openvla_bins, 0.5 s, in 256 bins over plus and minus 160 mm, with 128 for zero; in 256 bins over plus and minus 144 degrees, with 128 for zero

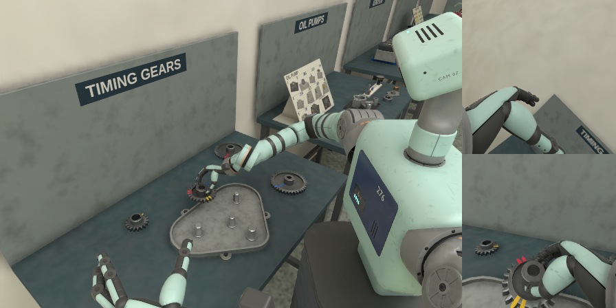R -99 119 1099, -48 87 13, -63 -45 63, 35, tips 12 16 104, 20 64 105, 6 63 105. L -102 121 376, -24 -56 79, 97 -12 21, 81, tips 13 10 103, 18 -89 104, 3 -89 105. Camera 805, 2 -83 -55

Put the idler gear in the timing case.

194 160 88 128 119 122 63 128 128 128 128 128 128 128 128 128 128 128 128 128 128 128 255 128 128 128 128 128 128 128 128 128
